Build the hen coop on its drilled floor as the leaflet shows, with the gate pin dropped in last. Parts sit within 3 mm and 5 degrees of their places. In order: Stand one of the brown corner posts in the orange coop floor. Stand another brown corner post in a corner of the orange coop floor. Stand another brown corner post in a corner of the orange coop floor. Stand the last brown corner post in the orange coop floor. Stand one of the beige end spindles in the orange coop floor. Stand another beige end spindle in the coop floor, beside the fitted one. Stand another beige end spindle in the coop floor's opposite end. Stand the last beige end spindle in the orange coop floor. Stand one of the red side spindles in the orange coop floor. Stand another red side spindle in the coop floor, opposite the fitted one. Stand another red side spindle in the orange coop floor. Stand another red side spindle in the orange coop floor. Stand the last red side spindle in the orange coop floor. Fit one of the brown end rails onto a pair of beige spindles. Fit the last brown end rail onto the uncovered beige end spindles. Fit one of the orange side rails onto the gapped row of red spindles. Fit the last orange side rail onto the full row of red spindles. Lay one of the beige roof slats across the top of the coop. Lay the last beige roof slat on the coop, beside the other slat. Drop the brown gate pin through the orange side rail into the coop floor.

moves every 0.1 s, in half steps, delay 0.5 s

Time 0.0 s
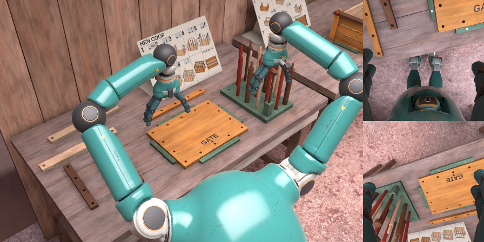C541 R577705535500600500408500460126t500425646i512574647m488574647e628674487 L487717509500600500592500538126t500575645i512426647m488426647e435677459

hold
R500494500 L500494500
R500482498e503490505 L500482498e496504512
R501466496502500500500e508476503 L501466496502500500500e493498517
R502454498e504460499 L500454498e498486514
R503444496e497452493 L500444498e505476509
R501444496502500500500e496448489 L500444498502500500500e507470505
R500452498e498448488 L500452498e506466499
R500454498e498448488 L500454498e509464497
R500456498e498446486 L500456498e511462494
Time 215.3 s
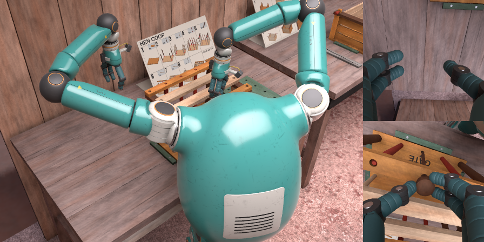C541 R534725547498600499450498413016t500483645i512516646m488517646e606646559 L438713553500600501561501421053t500536645i512465647m488466647e407670486

hold
R500500500500500498500t500508497i500494498m500492497
R500498500t500503499i500498499m500497499
Rt500499500i500501500m500501500
R500496500t500498500i500502500m500502500
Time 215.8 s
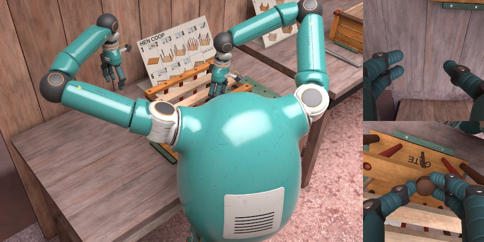C541 R534729547498600499450498413016t500483645i512516646m488517646e606648560 L438713553500600501561501421053t500536645i512465647m488466647e407670486

R500486500t500497500i500503500m500503500
R502472498t500496500i500504500m500504500
R507452493t500488500i500513500m500512500e517478483
R514436486t500482500i500518500m500517500e524472476
R524426478i500516500m500514500e535468469
R531426471t500491500e542468466
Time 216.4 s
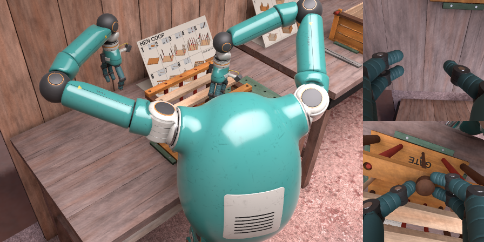C541 R534729547499600499450498413020t500481645i512517646m488519646e605648560 L438713553500600501561501421053t500536645i512465647m488466647e407670486

R537436470
R539446474
R530462481
R519476485
R510490491
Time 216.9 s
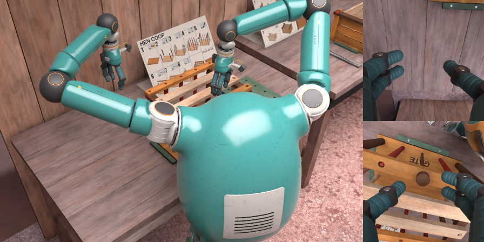C541 R537715544498600499450498413052t500465645i512534647m488534647e611642555 L438712553500600501561501421053t500536645i512465647m488466647e407670486

hold
hold
R500500502
hold
hold
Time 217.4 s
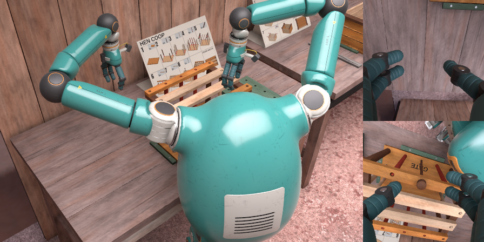C541 R545702538498600499450498413059t500462645i512537646m488537646e620638549 L438713553500600501561501421053t500536645i512465647m488466647e407670486

hold
hold
hold
hold
hold
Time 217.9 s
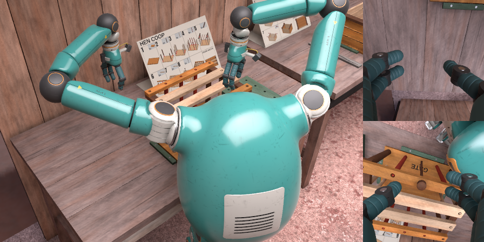C541 R546702538499600499450499413059t500462645i512537646m488537646e621638548 L438713553500600501561501421053t500536645i512465647m488466647e407670486

hold
hold
hold
hold
hold
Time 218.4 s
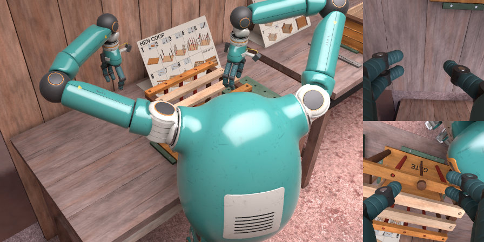C541 R546702538499600499450499413059t500462645i512537646m488537646e621638548 L438713553500600501561501421053t500536645i512465647m488466647e407670486

done
